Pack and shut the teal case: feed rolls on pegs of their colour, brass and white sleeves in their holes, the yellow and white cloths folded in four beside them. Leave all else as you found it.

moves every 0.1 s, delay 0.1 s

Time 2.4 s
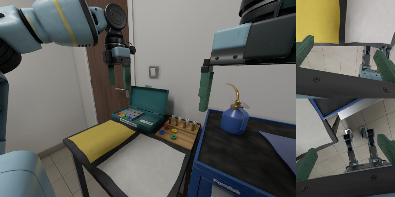C516 R539521286500600499568499426110e567501224 L472516348500600500568500427110e415488304 E548516

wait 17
R504501498
R508502496
R516503492
R524504488
R530505485
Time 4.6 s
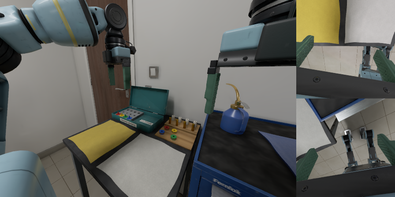C516 R543521284500600499568499426110e571502222 L472516348500600500568500427110e415488304 E548516

R533506484
R535506483e526505478
R535506483e524505477
R534506483e522506478
R535507483500500500500e521507478
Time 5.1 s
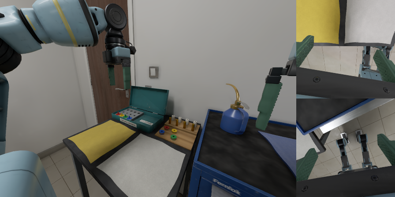C516 R561525276500600499568500426110e585505212 L472516348501600500568500427110e415489304 E548516

R535506483e519507477
R534506483e518508477
R531505484e514505481
R526505487e511504482
R519504491
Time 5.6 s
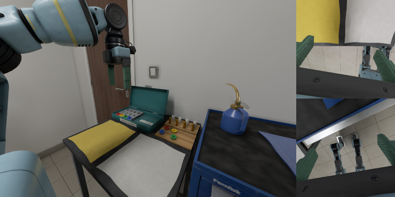C516 R580528266500600499568500426110e596509199 L472516348500600500568500427110e415488304 E548516

R511502495
R505501497
hold
R500500500
hold
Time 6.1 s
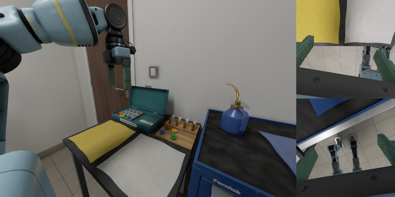C516 R584529264500600499568500426110e597510197 L472516348500600500568500427110e415488304 E548516

hold
R500495500501500499500e499495498 L500495500e498500504
R499487499e497487498 L499487499e496496508
R499479499e496480498 L498480499e496490508
R499475500e494477500 L499475499e499485506
R500474500e494476500 L500474500e500483504
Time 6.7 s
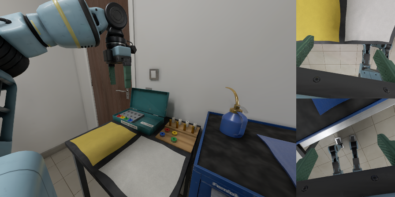C516 R586528265501600500568500426110e597509198 L473515349501600500568500427110e415491308 E548516

R500475500e494477500 L501475500e501482503
R500478500e496478499 L500478500e500482502
R500479500e496479499 L500479500501500500500e500482502
R500479500e496479500 L501479501e500482502
R500480501e497480500 L501480501500500500500e501482502
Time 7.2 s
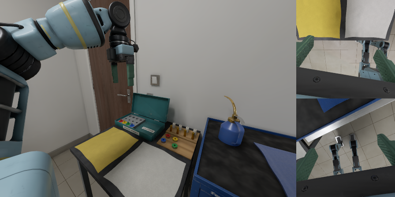C516 R588527266501600500568500426110e597510199 L475514351501600501569500427110e418494311 E548516

R501485501e498481499 L501484501e499484503
R501492501e500487498 L501492501e498489504
R501499501 Le499496503
R501501500
L500500500
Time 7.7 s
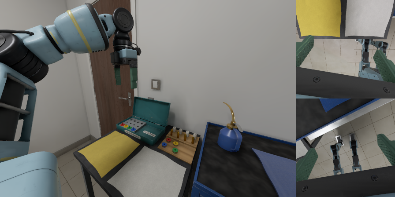C516 R590530268500600500568500426110e597510200 L477516353500600500569500427110e419495314 E548516

R500498499500500500500
hold
E502509
E507533
E513565
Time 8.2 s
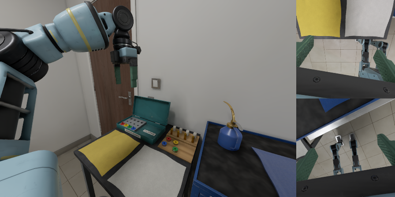C518 R590529267500600500567500426110e597509199 L478515353500600500568500427110e420494315 E548518

E519593
E522605
E520596
E514568
hold
